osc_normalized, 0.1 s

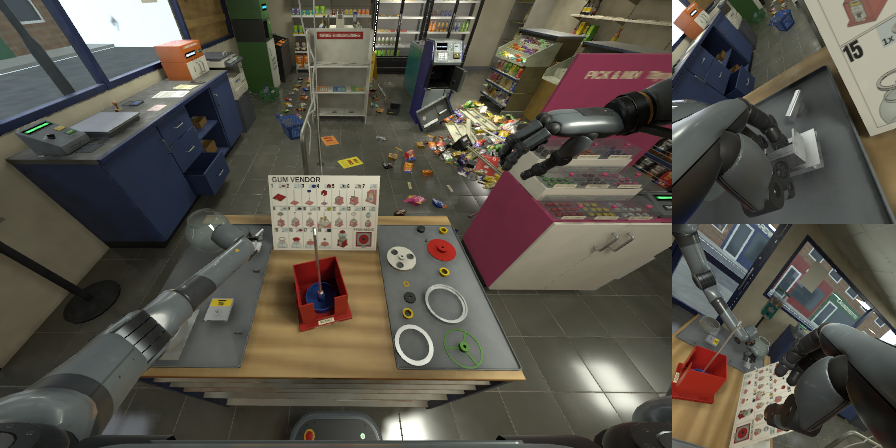R 518 -360 503, 8 39 -92, 18 90 40, 33, tips 17 22 124, 26 71 125, 6 71 125, -13 40 67. L 684 348 31, 0 1 -100, -96 -29 0, 0, tips 17 -39 107, 24 -53 109, 6 -44 64, -13 -41 58. Base. Head 0 46. Camera 132 0 742, 70 0 -72, 0 -100 0

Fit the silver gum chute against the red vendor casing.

[0.000, 0.000, 0.000, 0.000, 0.000, 0.000, 0.32, 0.000, 0.000, 0.000, 0.000, 0.000, 0.000, 0.000, 0.000, 0.000, 0.000, 0.000, 0.000, 0.000, -0.002, 0.043, 0.000, 0.000, 0.000, 1.00, 0.000, 0.000, 0.000, 0.000, 0.000, 0.000, 0.000, 0.000, 0.000, 0.000, 0.000, 0.000, 0.000, 0.000, 0.000, 0.000, 0.000]
